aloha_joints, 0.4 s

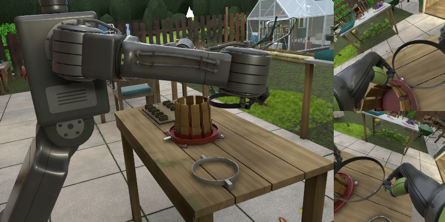R joints 79 30 -90 88 -128 49 -100, 593 -26 958, 0 41 -91, 100 -1 -1, 2, tips 17 35 124, 18 58 125, 7 45 63, -10 43 56, -22 42 51. L joints 58 41 -58 94 49 -65 51, 589 170 957, 0 -23 -97, -100 0 0, 1, tips 15 -37 124, 16 -60 125, 7 -45 63, -10 -42 56, -22 -42 50. Torso joints 466. Base. Camera -17 -812 1286, 35 88 -32, 92 -39 -8
[1.015, 0.719, -1.014, 1.632, 0.847, -1.138, 0.882, 0.01, 0.015, -0.037, 0.124, 0.016, -0.060, 0.125, 0.007, -0.045, 0.063, -0.010, -0.042, 0.056, -0.022, -0.042, 0.050, 1.373, 0.516, -1.579, 1.543, -2.232, 0.849, -1.743, 0.02, 0.017, 0.035, 0.124, 0.018, 0.058, 0.125, 0.007, 0.045, 0.063, -0.010, 0.043, 0.056, -0.022, 0.042, 0.051, 0.466, 0.000, 0.000, 0.000]

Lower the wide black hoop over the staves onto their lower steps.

[0.903, 1.011, -0.929, 1.725, 1.108, -0.971, 0.739, 0.00, 0.017, -0.055, 0.117, 0.020, -0.040, 0.118, 0.007, -0.045, 0.063, -0.011, -0.042, 0.057, -0.022, -0.042, 0.050, 1.364, 0.336, -1.576, 1.591, -2.367, 0.996, -1.536, 0.00, 0.018, 0.054, 0.117, 0.020, 0.039, 0.117, 0.007, 0.045, 0.063, -0.010, 0.044, 0.055, -0.021, 0.041, 0.051, 0.466, 0.000, 0.000, 0.000]
